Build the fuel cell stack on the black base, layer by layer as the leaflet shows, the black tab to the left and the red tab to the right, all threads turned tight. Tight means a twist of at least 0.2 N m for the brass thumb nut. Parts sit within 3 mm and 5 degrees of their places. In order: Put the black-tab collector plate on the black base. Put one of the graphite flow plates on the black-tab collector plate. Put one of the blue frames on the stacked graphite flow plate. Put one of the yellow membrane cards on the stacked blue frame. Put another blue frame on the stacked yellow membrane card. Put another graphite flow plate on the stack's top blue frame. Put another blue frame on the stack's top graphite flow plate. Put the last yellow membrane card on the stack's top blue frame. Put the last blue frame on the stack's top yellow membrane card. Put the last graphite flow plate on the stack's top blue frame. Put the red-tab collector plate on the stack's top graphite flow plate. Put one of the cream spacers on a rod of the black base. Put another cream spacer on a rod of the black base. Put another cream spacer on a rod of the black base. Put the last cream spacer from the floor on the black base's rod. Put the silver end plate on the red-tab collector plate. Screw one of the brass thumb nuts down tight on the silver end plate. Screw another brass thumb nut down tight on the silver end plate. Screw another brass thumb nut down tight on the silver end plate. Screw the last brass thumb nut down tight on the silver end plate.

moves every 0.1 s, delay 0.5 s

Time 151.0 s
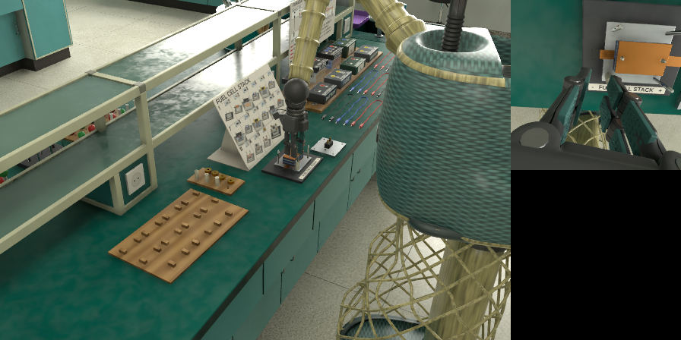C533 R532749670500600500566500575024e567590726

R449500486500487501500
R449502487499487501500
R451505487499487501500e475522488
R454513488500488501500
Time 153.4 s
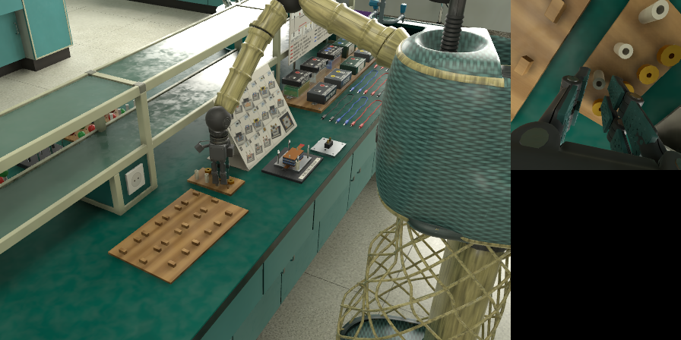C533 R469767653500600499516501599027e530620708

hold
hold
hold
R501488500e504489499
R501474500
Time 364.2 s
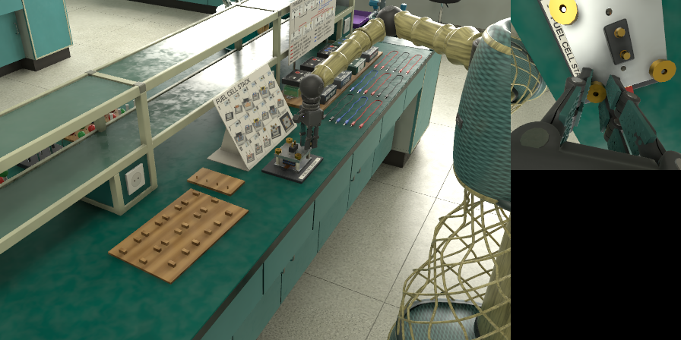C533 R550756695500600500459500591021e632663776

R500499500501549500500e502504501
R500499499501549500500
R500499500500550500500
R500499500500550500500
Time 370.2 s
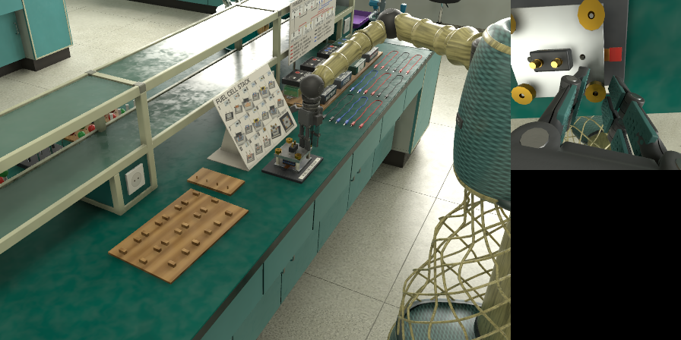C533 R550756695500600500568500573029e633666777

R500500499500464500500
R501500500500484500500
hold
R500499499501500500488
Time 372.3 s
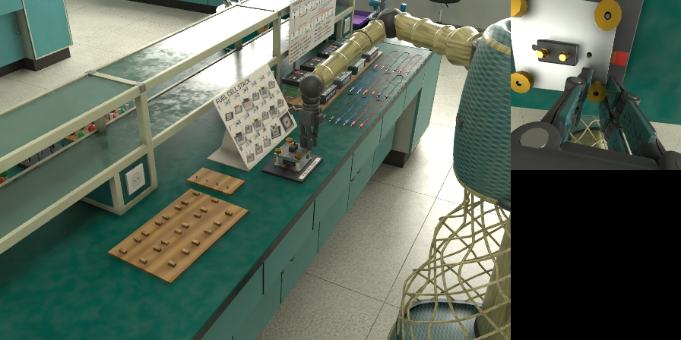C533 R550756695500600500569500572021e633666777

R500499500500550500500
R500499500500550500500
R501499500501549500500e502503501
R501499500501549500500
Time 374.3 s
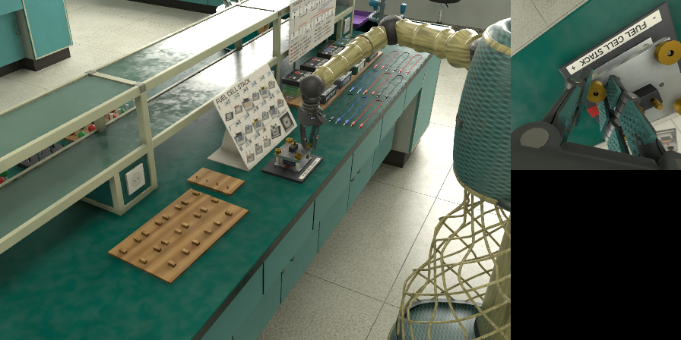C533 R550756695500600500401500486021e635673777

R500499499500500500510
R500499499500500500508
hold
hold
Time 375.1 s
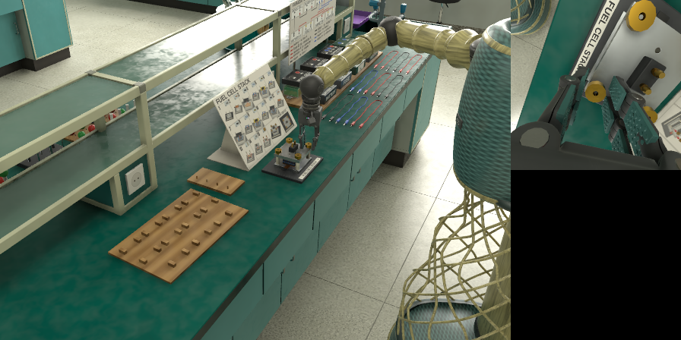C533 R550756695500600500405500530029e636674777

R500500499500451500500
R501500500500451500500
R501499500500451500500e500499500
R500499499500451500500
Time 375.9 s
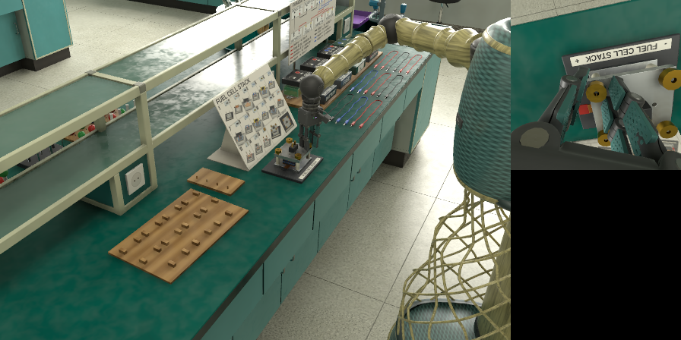C533 R550756696500600500422500437029e635671777

R501500500500451500500e500499500
R500500500500451500500
R501500500500451500500
R500499499500451500500e499497500
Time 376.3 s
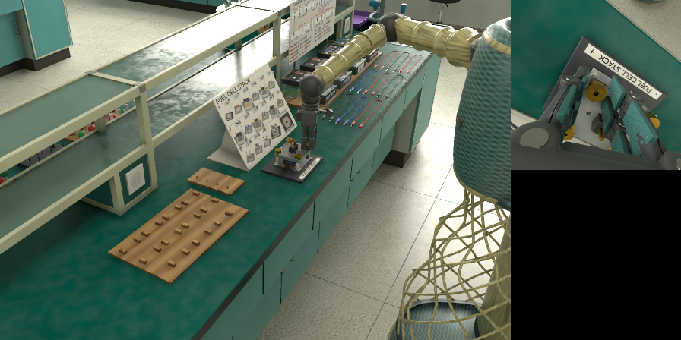C533 R550756695500600500488500401029e634670777

R500499499500450500500
R500500499500450500500e501499501
R500499500500451500500
R500500500500451500500
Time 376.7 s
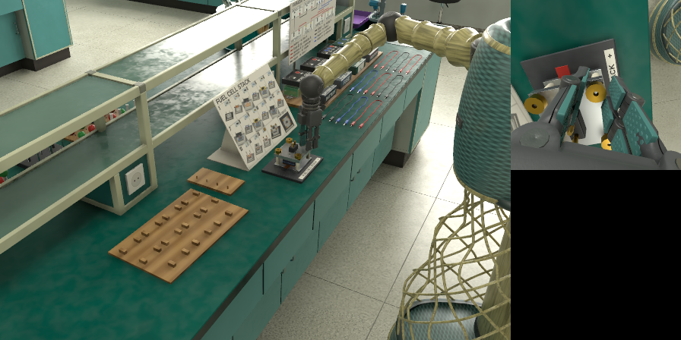C533 R550756695500600500559500419029e634669777

R500499499500451500500e498498499
R500500499500451500500
R500499500500451500500
R500499500500450500500e500499500
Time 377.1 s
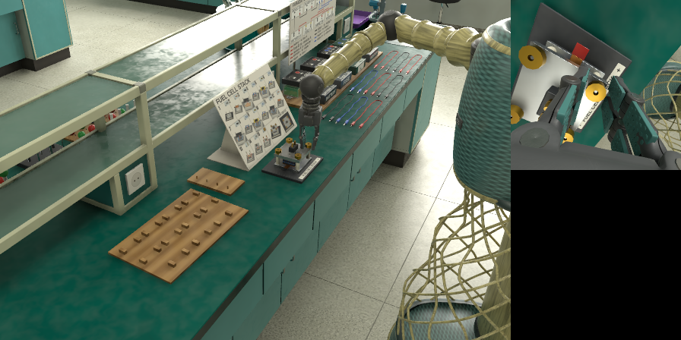C533 R550756695500600500599500483029e634668777

R501500499500450500500
R500500499500451500500
R500499499500451500500
R500499499500451500500e500499500
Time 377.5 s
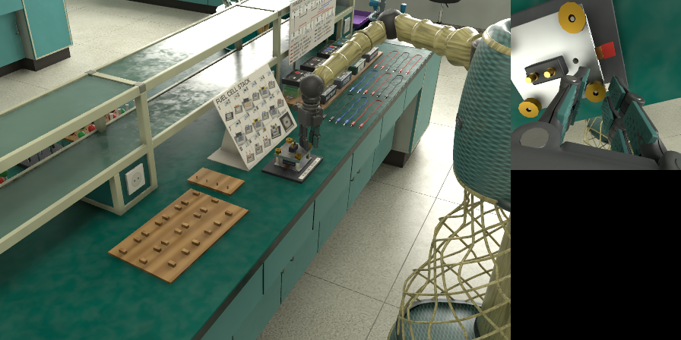C533 R550756695500600500583500555029e633667777

R500500499500451500500
R500501500501460500500
R500499500500480500500
R501499499500495500500
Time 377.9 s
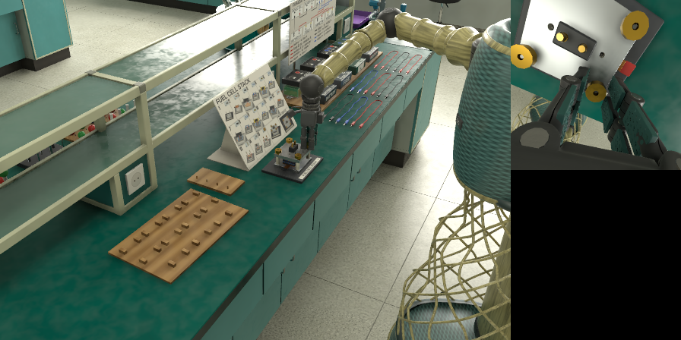C533 R550756695500600500522500598029e633665777

hold
R500500499500501500488
hold
R500500500500500500500
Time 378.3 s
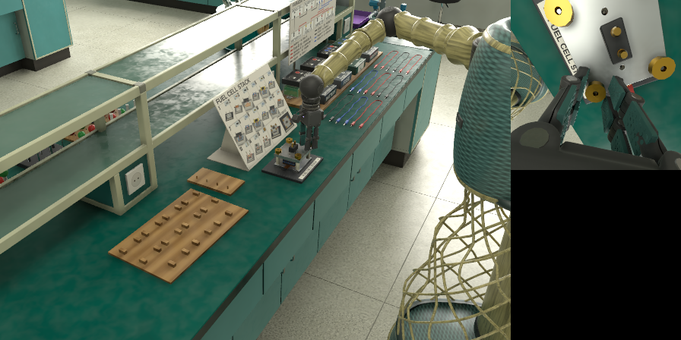C533 R550756695500600500459500591029e632664776

hold
R500499500500510500500
R500499499500530500500e500502500
R500499499500544500500
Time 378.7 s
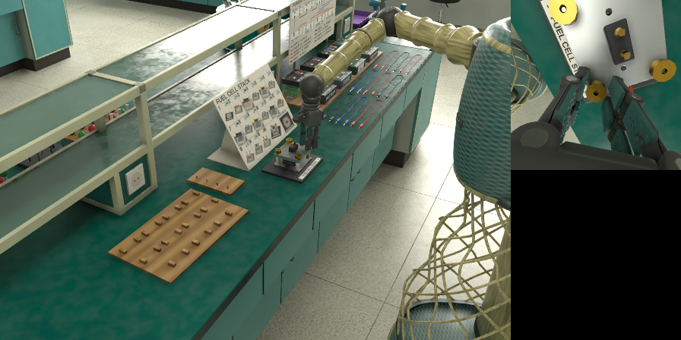C533 R550756695500600500458500591026e633664776

R500499499500548500500e501505500
R500499499500549500500
R500499500500550500500
R500499500500549500500e501503500
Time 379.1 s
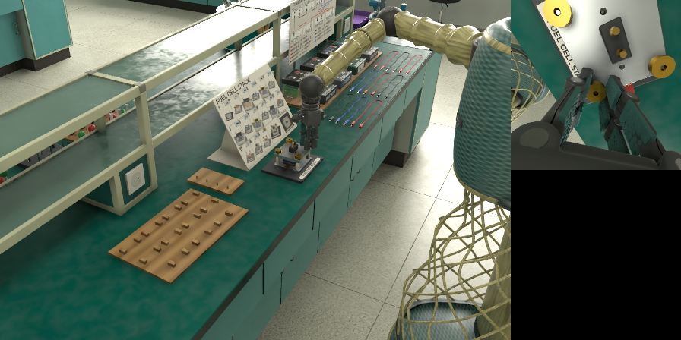C533 R550756695500600500470500595021e633664776

R500499499500549500500
R500499499500549500500e501505500
R500499499500550500500
R500499499500550500500
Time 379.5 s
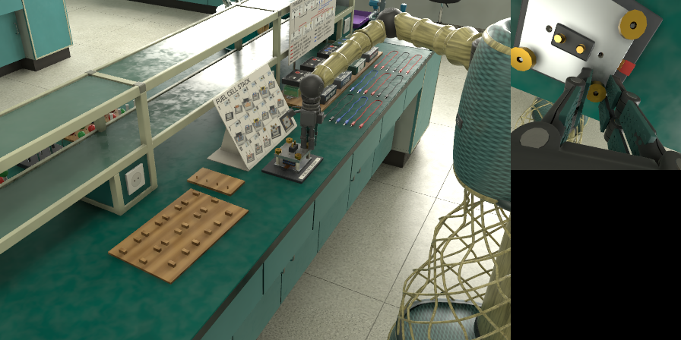C533 R550756695500600500543500590021e633665777

R500499499500549500500e502503501
R500499499500549500500
R500499499500549500500
R500499499500549500500e501504500
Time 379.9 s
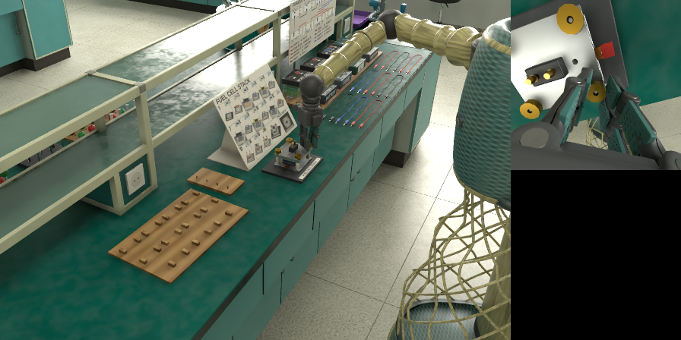C533 R550756695500600500593500536021e634667777

R500499499500549500500
R500499500500550500500
R500499500500550500500e501504500
R500499500500549500500
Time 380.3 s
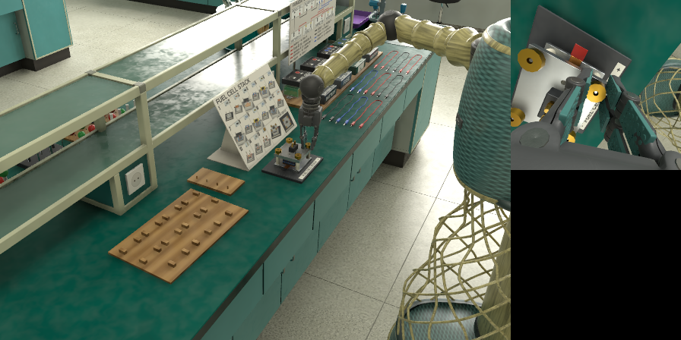C533 R550756695500600500592500462021e634668777

R500499500500549500500
R500499499500549500500e501504500
R500499499500549500500
R500499500500550500500
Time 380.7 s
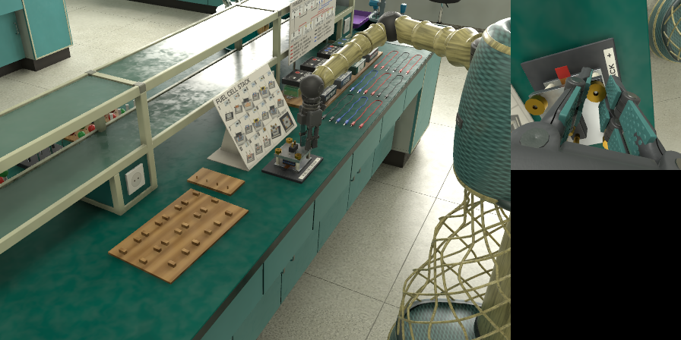C533 R550756695500600500540500408021e634669777

R500499500500550500500
R500499500500549500500e503505501
R500499500500549500500
R500499500500549500500
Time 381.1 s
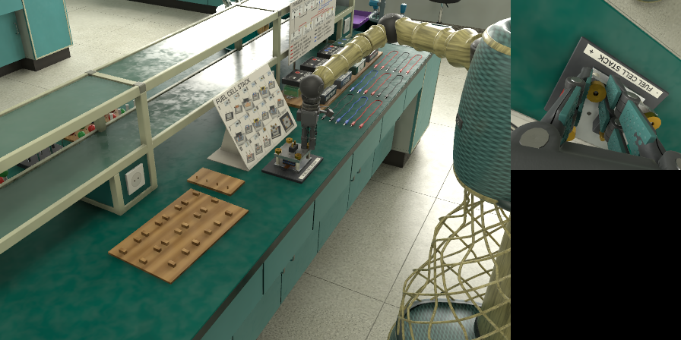C533 R550756695500600500466500406021e635671777

R500499500500549500500
R500499500501548500500e501505500
R500499500501533500500
R500499500500513500500
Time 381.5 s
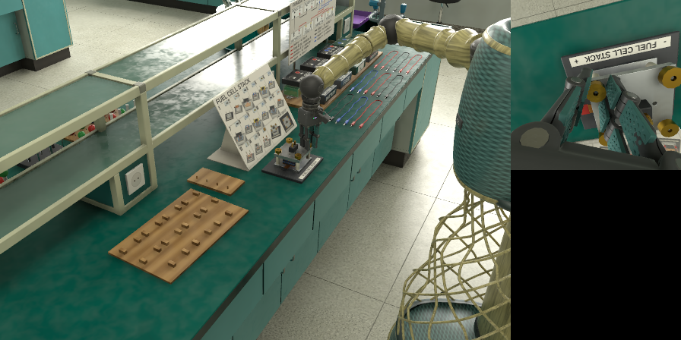C533 R550756695500600500411500455021e635672777

hold
hold
R500499500500499500510
R500499500500499500508
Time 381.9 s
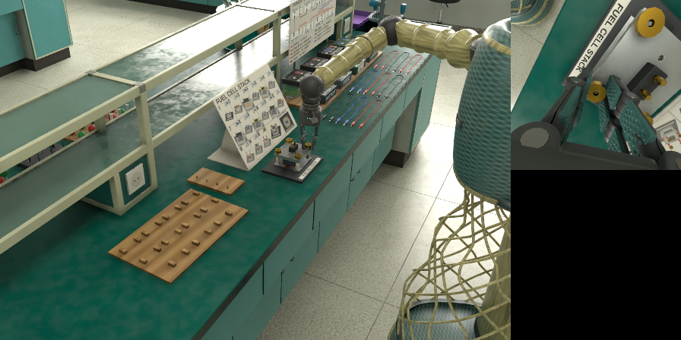C533 R550756695500600500403500525021e635673777

hold
hold
R501499499500492500500
R501499499500472500500
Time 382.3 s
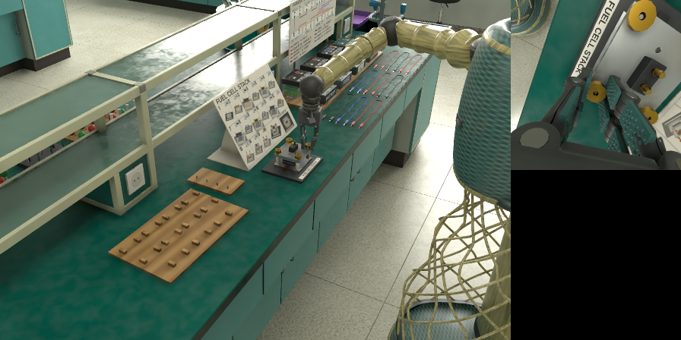C533 R550756695500600500405500530021e636674777

R500500499500455500500
R500500499500450500500e498498499
R500500499500449500500
R500499500500449500500
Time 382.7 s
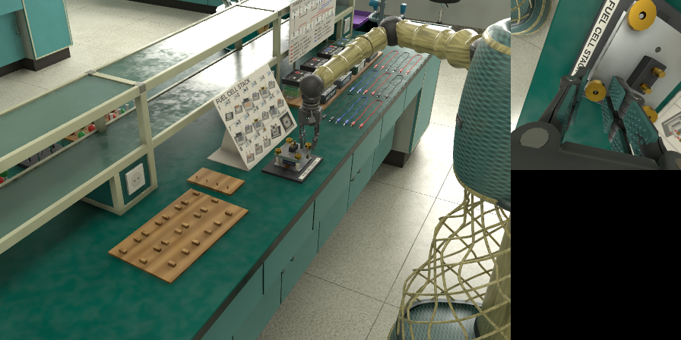C533 R550756696500600500404500528029e636674777

R500499500500449500500e498498499
R500499499500449500500
R501500499500449500500
R500500499500449500500e499497500
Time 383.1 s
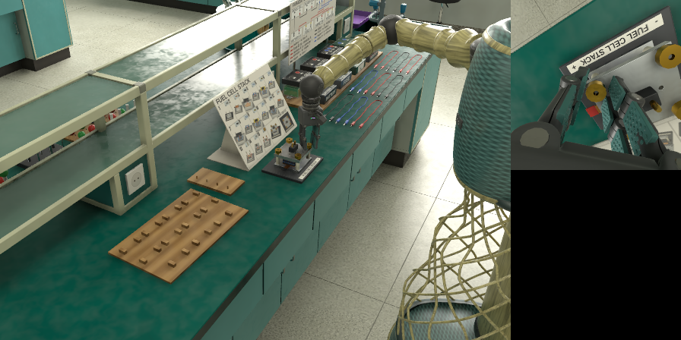C533 R550756695500600500407500463029e635672777

R500499499500450500500
R500500500500450500500e500499500
R500499500500449500500
R501500499500449500500
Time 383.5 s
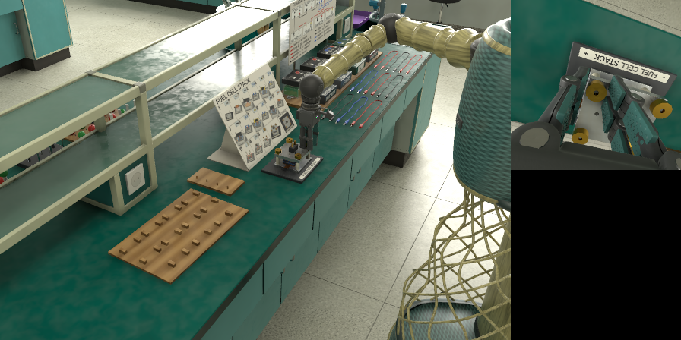C533 R550756695500600500461500408029e635671777

R500499499500449500500e501498501
R500499500500449500500
R500500500500449500500
R500500499500449500500e499497500
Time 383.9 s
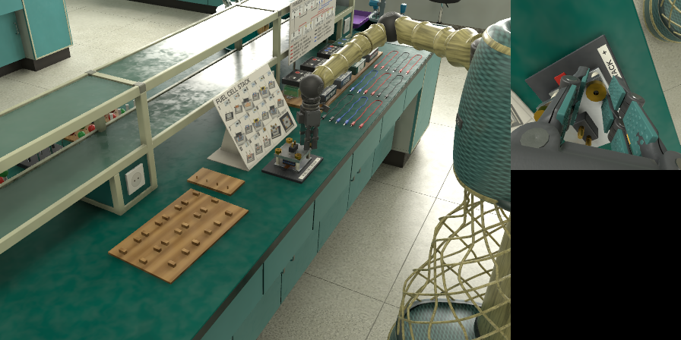C533 R550756695500600500537500407029e634670777

R500499499500449500500
R500499499500450500500e500500500
R500499499500450500500
R500500500500449500500
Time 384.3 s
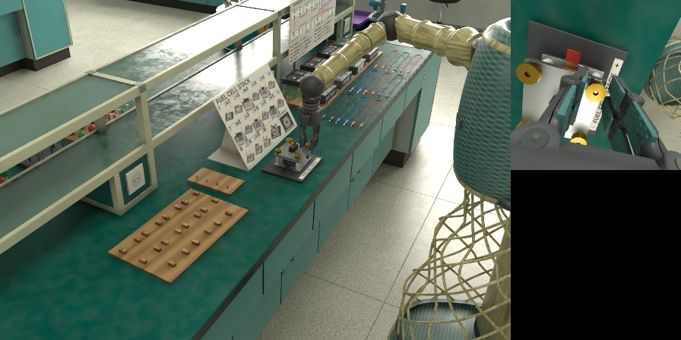C533 R550756696500600500592500461029e634668777

R500500500500449500500
R500500499501449500500e499497500
R500499499501457500500
R500499500500477500500
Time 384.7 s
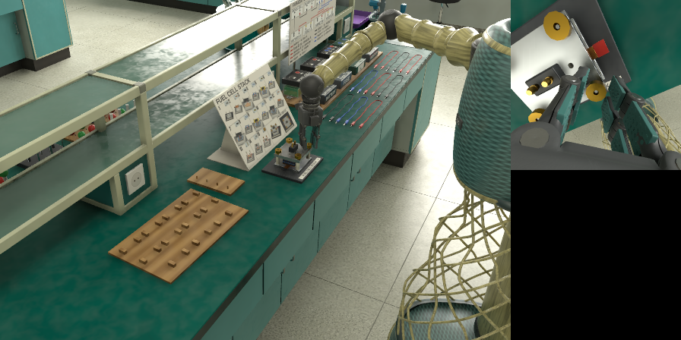C533 R550756695500600500593500537029e634667777

hold
hold
R500499499500501500488
hold
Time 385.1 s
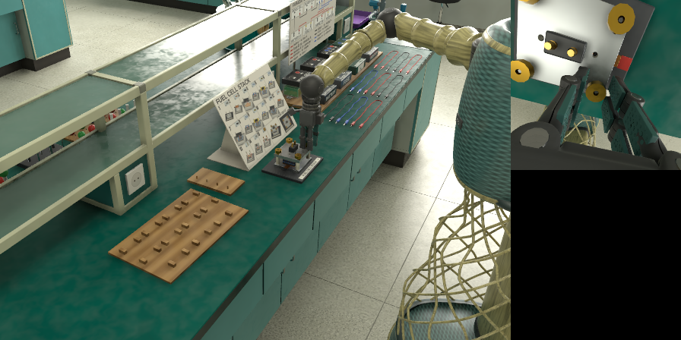C533 R550756695500600500541500591029e633665777

hold
hold
R500500499500508500500
R500500499500528500495e502504501
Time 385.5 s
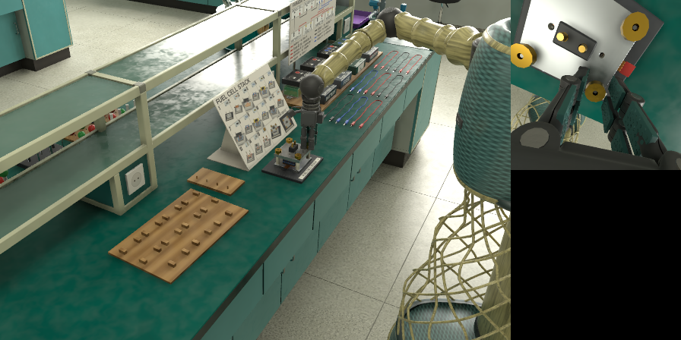C533 R550756696500600500530500595029e633665777

R500500499500544500500
R501500500500549500500
R500500499500550500500e502504501
R500500499500551500500
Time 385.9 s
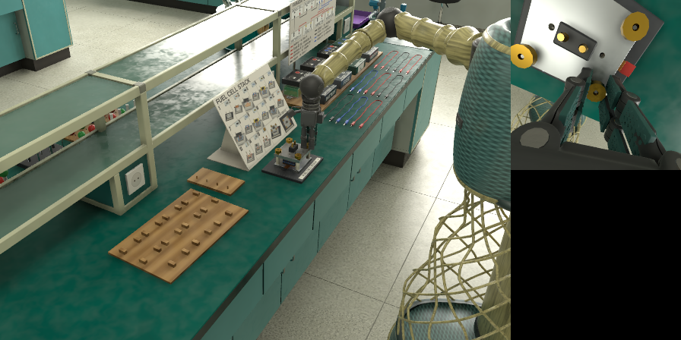C533 R550756695500600500532500595021e633665777

R500500499500551500500
R500500499500550500500e502504501
R500500499500550500500
R500500499500551500500
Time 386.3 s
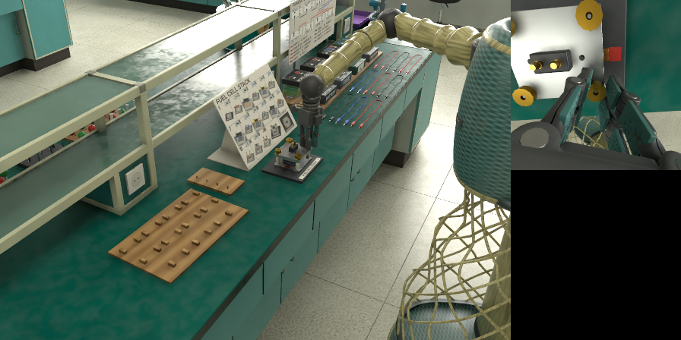C533 R550756695500600500583500556021e633666777

R500500499500551500500e502504501
R500500499500551500500
R500500500500550500500
R500500499500550500500e501504500
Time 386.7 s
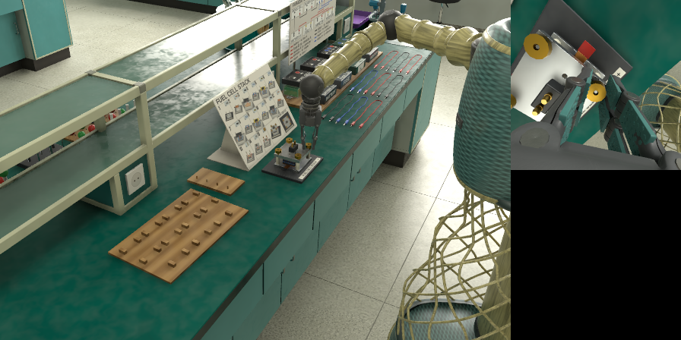C533 R550756695500600500598500481021e634668777

R500500499500551500500
R500500500500551500500
R500499500500550500500e501503500
R500499500500550500500
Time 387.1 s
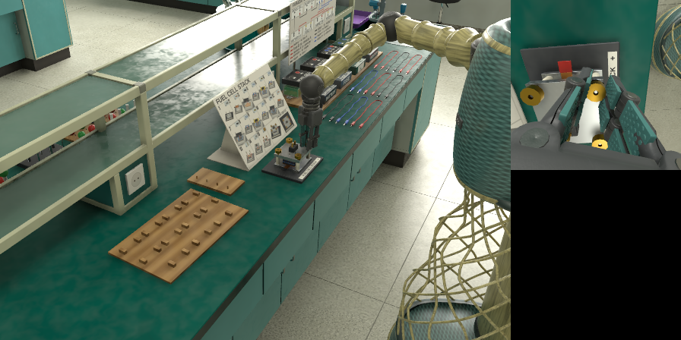C533 R550756695500600500557500418021e634669777

R500499500500550500500
R500499500500551500500e500505499
R500499500500551500500
R500499500501551500500
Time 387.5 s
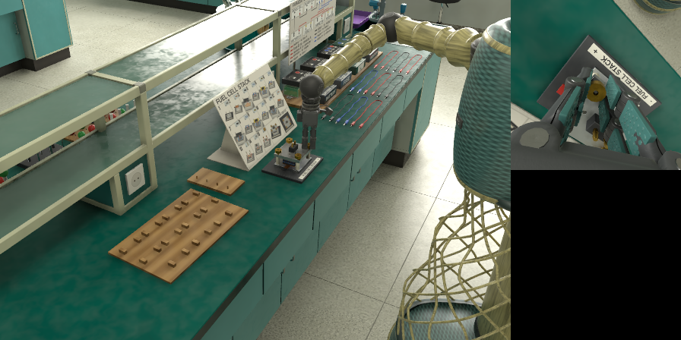C533 R550756695500600500482500402021e634670777

R500499499501551500500e501505500
R500500499500552500500
R500500500500544500510
R500500500500523500507
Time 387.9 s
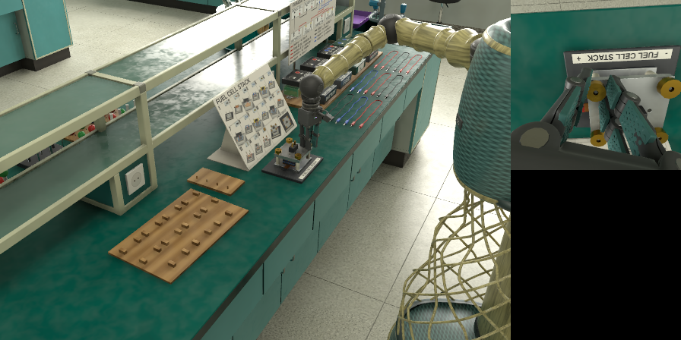C533 R550756695500600499419500442022e635672777

hold
R501499499
hold
hold
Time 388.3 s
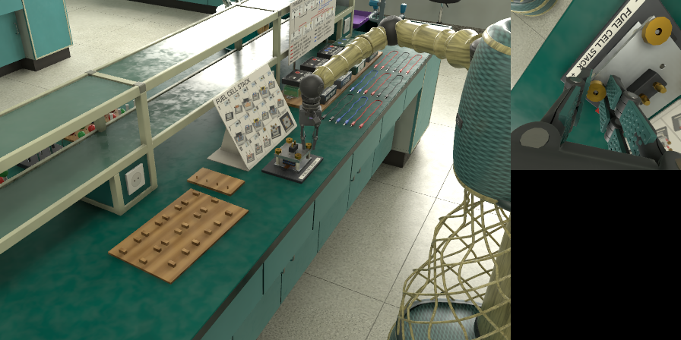C533 R550756695500600500401500514023e635673777

hold
R500488499
R500475499500500500512
R500462499
